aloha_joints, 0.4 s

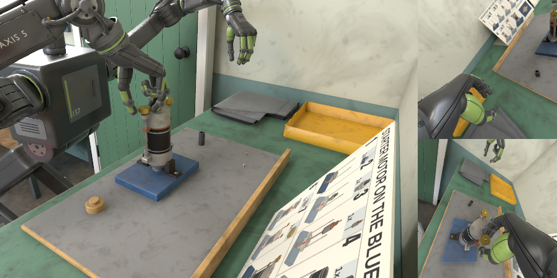R joints 130 62 -94 104 120 -78 -4, 410 -216 207, 0 0 -100, 61 79 0, 28, tips 15 26 124, 24 68 125, 6 68 125, -10 41 63, -21 39 57. L joints -41 138 62 77 129 -69 -10, 529 210 239, 0 0 -100, -76 65 0, 33, tips 15 -23 125, 24 -70 125, 6 -71 125, -10 -40 66, -22 -39 59. Torso joints 256. Base. Camera 678 -728 427, -21 87 -46, 96 26 5
[-0.712, 2.415, 1.088, 1.338, 2.246, -1.208, -0.179, 0.34, 0.015, -0.023, 0.125, 0.024, -0.070, 0.125, 0.006, -0.071, 0.125, -0.010, -0.040, 0.066, -0.022, -0.039, 0.059, 2.262, 1.078, -1.632, 1.815, 2.101, -1.369, -0.075, 0.29, 0.015, 0.026, 0.124, 0.024, 0.068, 0.125, 0.006, 0.068, 0.125, -0.010, 0.041, 0.063, -0.021, 0.039, 0.057, 0.256, 0.000, 0.000, 0.000]

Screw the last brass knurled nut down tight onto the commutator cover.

[-0.711, 2.417, 1.089, 1.334, 2.248, -1.212, -0.181, 0.34, 0.015, -0.023, 0.125, 0.024, -0.070, 0.125, 0.006, -0.071, 0.126, -0.010, -0.041, 0.065, -0.021, -0.039, 0.059, 2.094, 0.916, -1.548, 1.484, 2.430, -1.664, -0.904, 0.28, 0.015, 0.025, 0.124, 0.024, 0.068, 0.125, 0.006, 0.067, 0.125, -0.010, 0.041, 0.065, -0.021, 0.039, 0.059, 0.255, 0.000, 0.000, 0.000]
